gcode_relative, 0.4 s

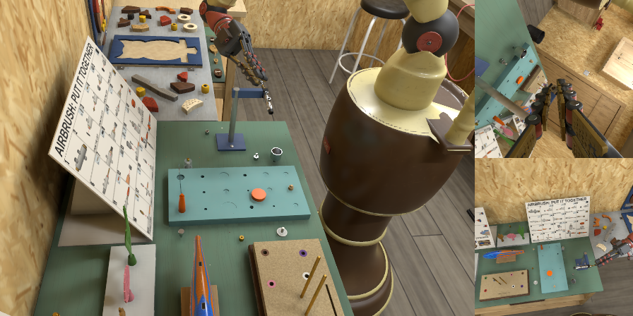R 451 -24 180, -39 89 -25, -59 -3 80, 10. Base. Camera 634 855 713, -13 -72 -68, -99 9 10

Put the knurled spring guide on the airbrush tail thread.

G91 G1 X1.2 Y-2.6 Z0.4 A-0.2 B-0.1 C0.1 S6.3
